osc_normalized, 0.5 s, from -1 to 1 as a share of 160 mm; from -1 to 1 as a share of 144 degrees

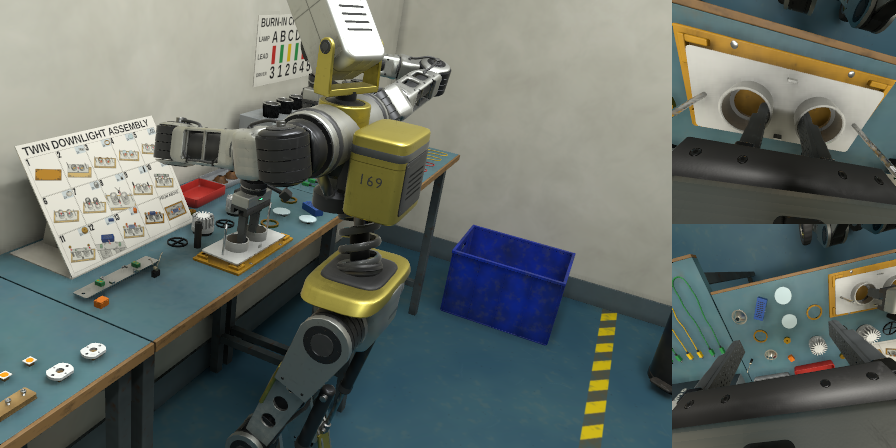R 276 -399 269, 0 0 -100, 0 100 0, 110. L 310 -132 41, 5 2 -100, 2 100 2, 38. Base. Camera -421 1150 713, 33 -86 -38, -90 -41 13

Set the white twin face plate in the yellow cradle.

[0.000, 0.000, 0.000, 0.000, 0.000, 0.000, -1.00, -0.009, 0.008, -0.015, -0.007, 0.000, 0.000, 0.99, 0.000, 0.000, 0.000]
